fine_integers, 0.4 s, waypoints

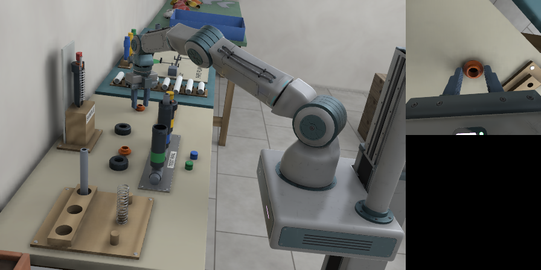R 579 -470 845, 0 1 -100, -75 -67 -1, 40. Camera 390 1003 1469, -3 -90 -44, -99 -2 12
57910,-46961,84494,-28615,12802,-2,3976

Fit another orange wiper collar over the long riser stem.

57860,-46927,84294,-28626,12798,4,1776
